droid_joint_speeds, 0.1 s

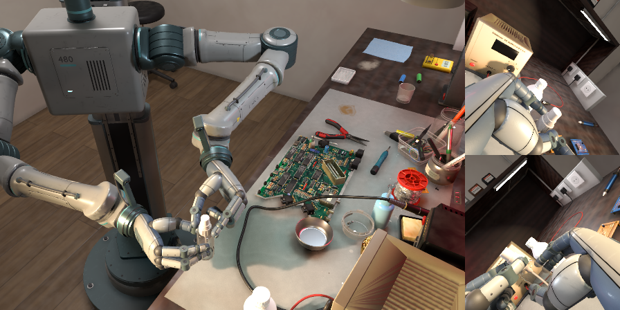R joints 59 3 107 73 -13 15 -28, 604 285 109, 2 100 -2, 100 -2 -2, 24, tips 14 29 121, 24 68 122, 7 68 122, -8 28 65, -17 31 57. L joints 142 87 29 127 -5 49 -23, 602 295 147, 80 -54 -27, -55 -84 5, 10, tips 15 -27 122, 16 -68 123, 6 -36 86, -9 -31 78, -18 -32 70. Torso joints 732. Camera 1054 306 694, -76 6 -65, 7 100 0

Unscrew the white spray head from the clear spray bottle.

[0.00, 0.00, 0.00, 0.00, 0.00, 0.00, 0.00, 0.91, 0.000, 0.000, 0.000, 0.000, 0.000, 0.000, 0.000, 0.000, 0.000, 0.000, 0.000, 0.000, 0.000, 0.000, 0.000, 0.01, 0.03, 0.00, 0.05, -0.01, 0.04, -0.04, 0.90, 0.000, 0.000, 0.000, 0.000, 0.000, 0.000, 0.000, 0.000, 0.000, 0.000, 0.000, 0.000, 0.000, 0.000, 0.000, 0.000]
